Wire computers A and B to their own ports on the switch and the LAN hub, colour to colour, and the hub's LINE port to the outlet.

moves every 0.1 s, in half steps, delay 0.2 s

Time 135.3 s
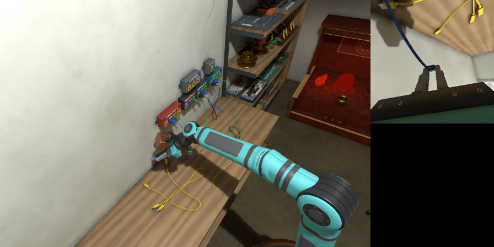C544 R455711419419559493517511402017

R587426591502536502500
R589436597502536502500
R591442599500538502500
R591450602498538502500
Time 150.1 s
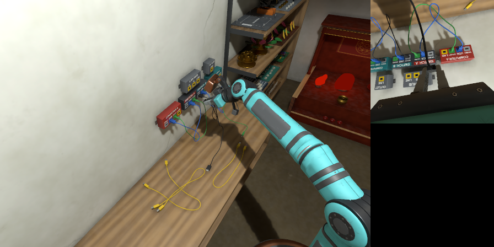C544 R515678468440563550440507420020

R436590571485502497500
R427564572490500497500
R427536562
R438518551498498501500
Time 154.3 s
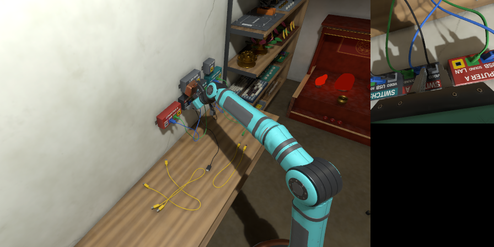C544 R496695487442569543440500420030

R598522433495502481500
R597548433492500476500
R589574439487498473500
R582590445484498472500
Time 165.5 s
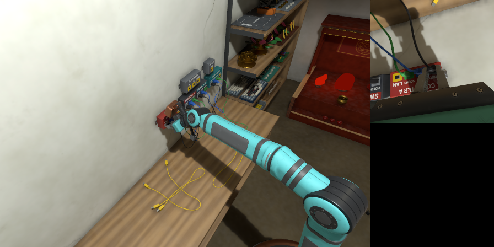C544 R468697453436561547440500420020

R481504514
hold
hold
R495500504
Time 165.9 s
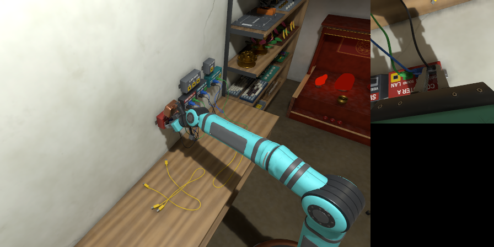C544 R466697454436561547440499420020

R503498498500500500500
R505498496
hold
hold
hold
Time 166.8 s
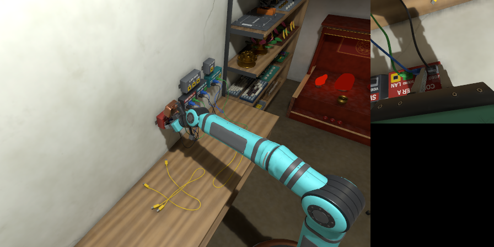C544 R466697453436561547440499420030

R505492496
R511486492
R526480485500498497500
R545476476502496493500
R568478477505488486500
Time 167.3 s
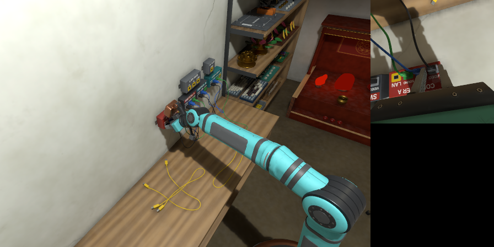C544 R467696453436561547440499420030

R589486482506482478500
R601498494506474471500
R611512507505472468500
R615522518502468466500
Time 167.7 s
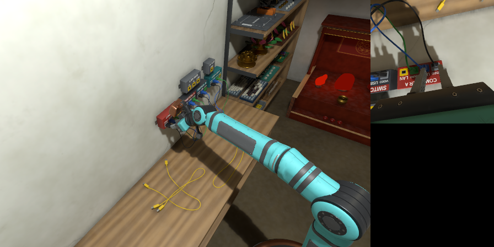C544 R476693450438564545444505417030

R617530529499468466500
R618536535497466468500
R618540541494466470500
R617542544492464473500
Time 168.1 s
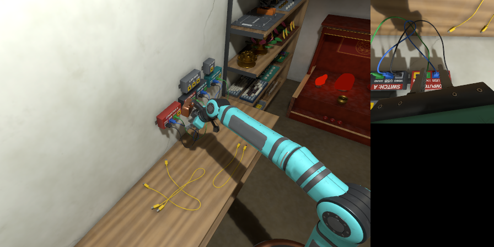C544 R496697453444575535463516408030

R615546546490464476500
R611548547490464478500
R602546546490466481500
R588540541490468487500
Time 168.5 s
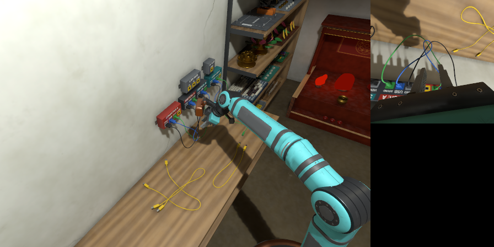C544 R515704460450584522484516402030

R573534532491474491500
R551524522494482494500
R530510512496490496500
hold
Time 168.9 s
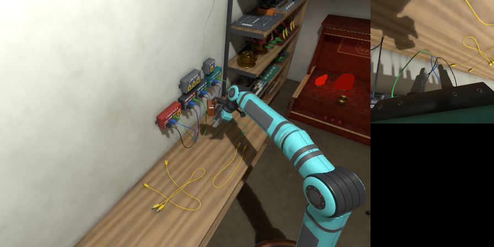C544 R529711467454588509502511401030

hold
hold
hold
R512504503498490500500
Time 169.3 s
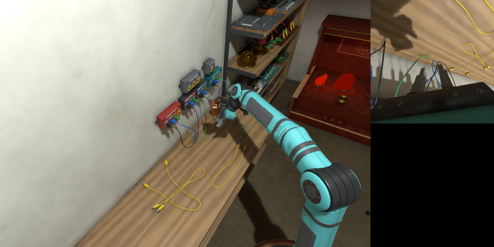C544 R531712468455589506506510401030

R526512509496480498500
R551526523492468499500
R569536535488460499500
R589548545486456502500
R598552552483454505500
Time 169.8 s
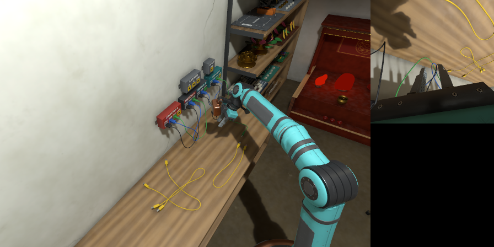C544 R536715471455589499517507402030

R603556555483456510500
R605558557483456513500
R603560555482458517500
R599562552484458519500
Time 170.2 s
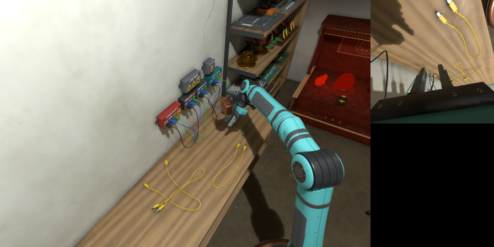C544 R551724479455587480541500409030

R594564550484460521500
R588564544485460524500
R575564537485464524500
R560562528487468523500
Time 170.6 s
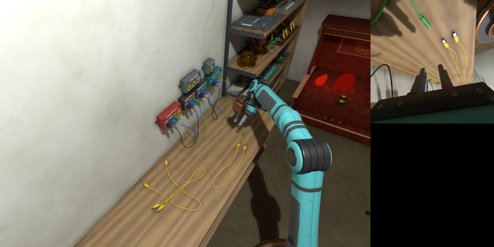C544 R567734488452579461561498421030

R539554516488478516500
R523544508490486510500
R511528503494494506500
hold
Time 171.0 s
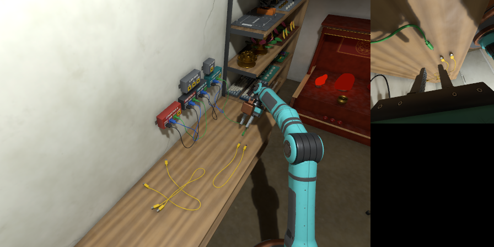C544 R577744493451570448573500432030

R501502499499500501500
hold
hold
R500498497
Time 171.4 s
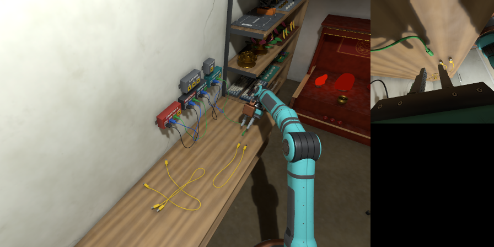C544 R578747493451568446574500433030

R499504496
R496516493500498500500
R493528490500496500500
R492534488
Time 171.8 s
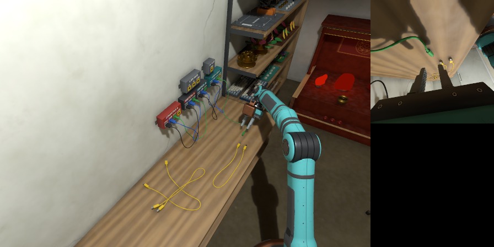C544 R577747493451568445574500433030

R494538490501496499500
R495542491
R498542494
R499534496
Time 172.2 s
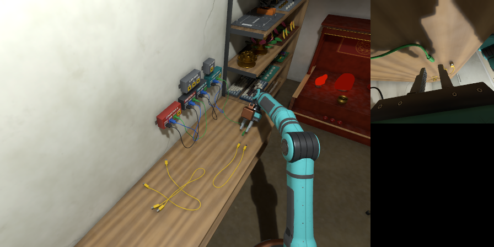C544 R576754492452568444576500435030

R500522497500500500500
hold
hold
hold
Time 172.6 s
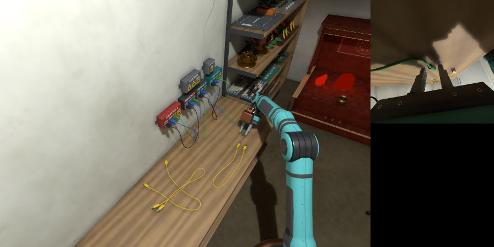C544 R576759492452568444576500435030

R500498497500500500470
hold
hold
R500498497
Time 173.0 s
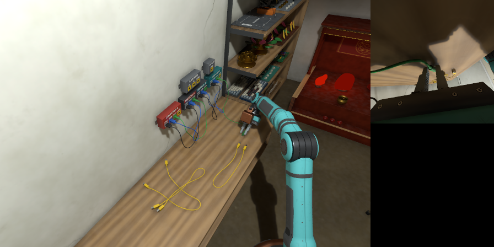C544 R576759492452568444576500435011

hold
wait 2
R497476500505506496500
R493452504509514492500
R487428509514526485500
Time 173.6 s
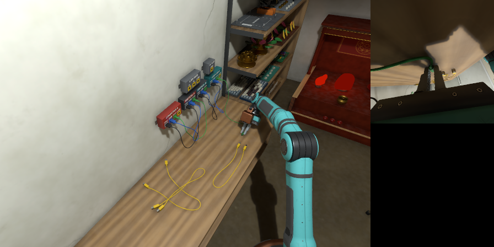C544 R576759492452568444576500435011

R481418512516536482500
R474420517516542482500
R471422520513544482500
R467424522513546485500
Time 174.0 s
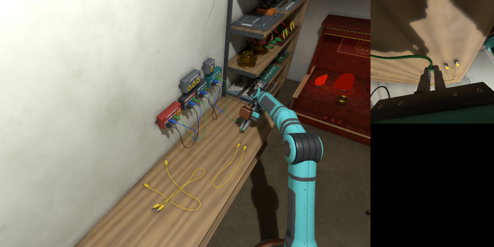C544 R574749493451575456566499425011

R464424523512548487500
R462424523514548490500
R460426524511548492500
R458428525511548496500
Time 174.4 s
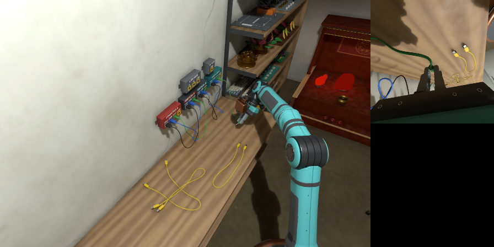C544 R568736498449583477541500409011

R456430526510550497500
R454428528508550500500
R453430528508550502500
R451430531507550505500
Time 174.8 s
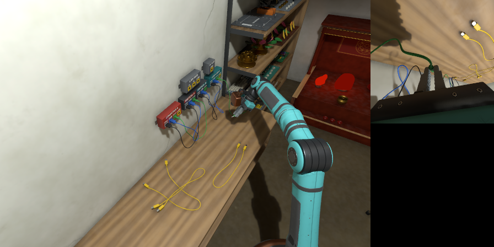C544 R562727502447585493519503402011

R449432530507550509500
R446432531506550510500
R446432533505550514500
R442434536504548516500
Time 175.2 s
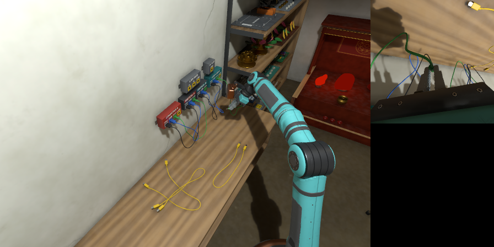C544 R553715508445583513487507401011

R438438537504546518500
R434440541503546520500
R430442543502544523500
R426448546501542523500
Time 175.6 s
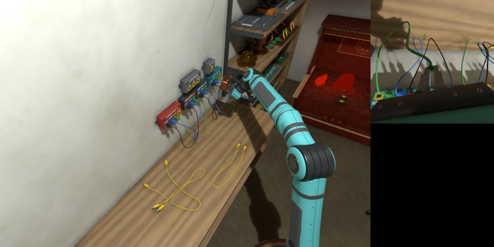C544 R543705514444577529461506408011

R428458547500536522500
R433470543503524517500
R445480536
R464488522
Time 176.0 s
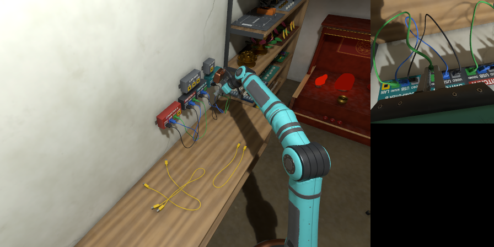C544 R531698522442571541443500418011

hold
R496496501501500502500
hold
hold
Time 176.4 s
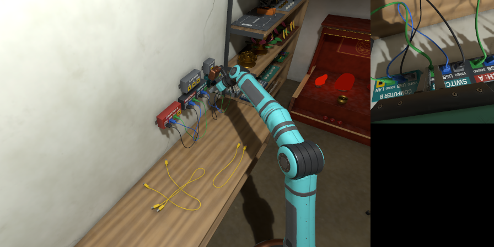C544 R527697525442569542441500419011

hold
R494496502
R489496505
R486498508
R486498508
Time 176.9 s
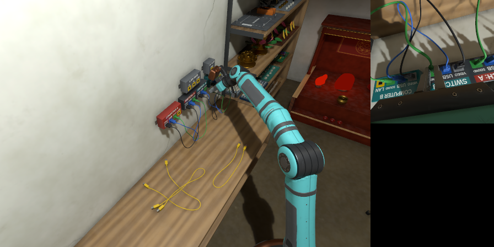C544 R527697525441569542441500419011

R486496508
R483496507
R481496509
R480498510501500502500
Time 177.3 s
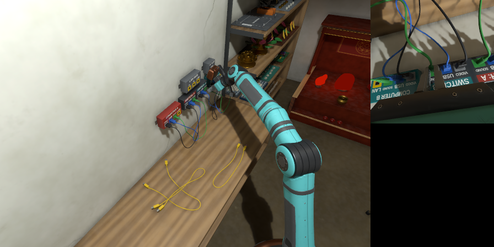C544 R525697527441569542441500419011

R480500510
R481500509
R481502509501502502500
R481502511
